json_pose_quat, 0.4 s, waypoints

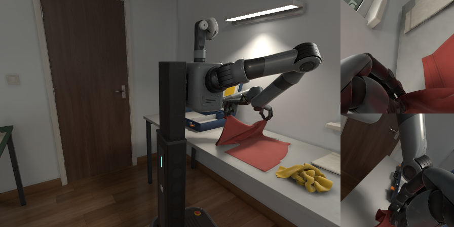R 276 21 237, -17 28 -94, -17 93 31, 0, tips 17 44 121, 24 57 124, 6 56 124, -13 52 121. L 678 105 144, 14 2 -99, -60 80 -7, 1, tips 17 -41 122, 25 -59 125, 6 -59 125, -13 -52 121. Base. Camera -475 -986 561, 33 91 -26, 94 -34 0
{"right": {"position": [0.276, 0.021, 0.237], "rotation": [0.074, 0.098, -0.981, -0.152], "gripper": 0.000, "thumb": [0.017, 0.044, 0.121], "index": [0.024, 0.057, 0.124], "middle": [0.006, 0.056, 0.124], "ring": [-0.013, 0.052, 0.121]}, "left": {"position": [0.678, 0.105, 0.144], "rotation": [0.071, -0.317, 0.946, -0.014], "gripper": 0.001, "thumb": [0.017, -0.041, 0.122], "index": [0.025, -0.059, 0.125], "middle": [0.006, -0.059, 0.125], "ring": [-0.013, -0.052, 0.121]}, "base": [0.000, 0.000, 0.000]}

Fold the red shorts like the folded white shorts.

{"right": {"position": [0.288, -0.047, 0.226], "rotation": [0.076, 0.097, -0.977, -0.174], "thumb": [0.020, 0.067, 0.109], "index": [0.023, 0.040, 0.117], "middle": [0.006, 0.048, 0.120]}, "left": {"position": [0.685, 0.067, 0.139], "rotation": [0.087, -0.328, 0.940, -0.016], "gripper": 0.000, "thumb": [0.021, -0.067, 0.110], "index": [0.023, -0.040, 0.117], "middle": [0.006, -0.048, 0.120]}}
